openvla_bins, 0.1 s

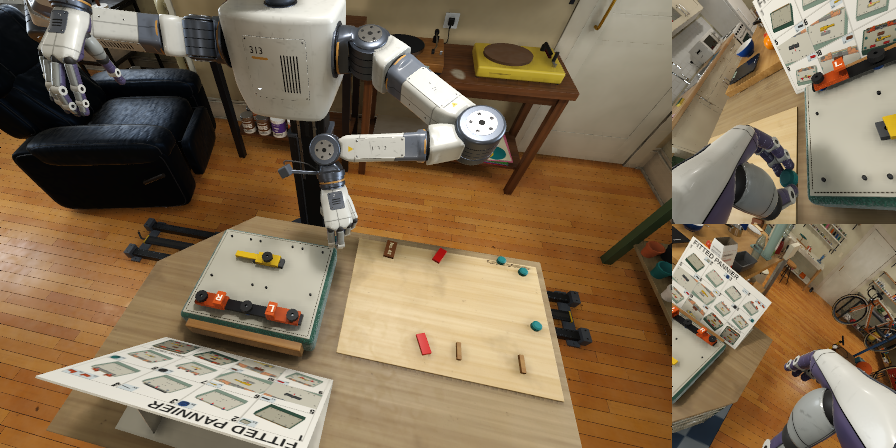R -466 -260 622, 1 62 78, -21 77 -61, 96, tips 15 -12 123, 21 106 124, 4 106 125, -13 107 122, -28 104 102. L -7 35 791, 2 63 78, -23 -76 61, 15, tips 15 -33 124, 23 -63 125, 6 -63 125, -10 -43 56, -22 -41 51. Base. Camera 772, -1 -62 -78

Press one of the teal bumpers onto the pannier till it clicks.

128 128 128 128 128 128 255 128 128 128 128 128 128 128 128 128 128 128 128 128 128 128 124 132 134 128 129 129 2 128 128 128 128 128 128 128 128 128 128 128 128 128 128 128 128 128 128
